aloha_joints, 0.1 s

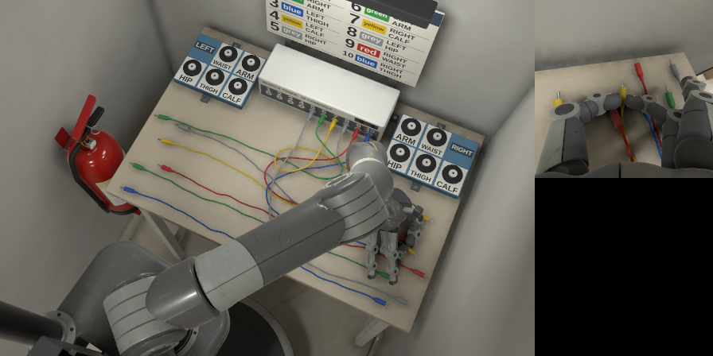R joints 35 77 26 83 116 -84 76, 539 -344 12, -27 -67 -69, -96 22 16, 4, tips 0 -16 158, 30 101 174, 0 11 159, -30 111 167. Torso joints 947. Base. Camera 61 -271 1470, 29 21 -93, 52 -85 -3
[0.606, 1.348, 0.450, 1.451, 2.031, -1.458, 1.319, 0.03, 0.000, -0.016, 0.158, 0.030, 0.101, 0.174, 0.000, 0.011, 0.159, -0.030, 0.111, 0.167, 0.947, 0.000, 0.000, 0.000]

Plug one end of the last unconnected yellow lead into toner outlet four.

[0.606, 1.332, 0.448, 1.469, 2.026, -1.452, 1.327, 0.00, 0.000, 0.000, 0.149, 0.030, 0.099, 0.175, 0.000, -0.012, 0.145, -0.030, 0.104, 0.172, 0.947, 0.000, 0.000, 0.000]
